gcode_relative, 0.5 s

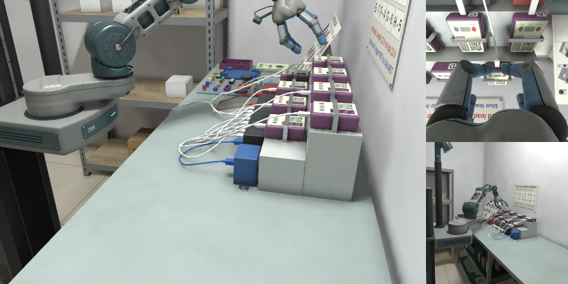R 680 429 1037, 47 2 -88, 60 73 33, 88, tips 0 -24 157, 25 0 157, 0 83 157, -87 0 157. Base. Camera 743 -795 1276, -26 86 -44, 96 28 -1

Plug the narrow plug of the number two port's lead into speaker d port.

G91 G1 X-14.2 Y-2.1 Z2.9 A0.4 B-0.3 C-0.5 S88.3
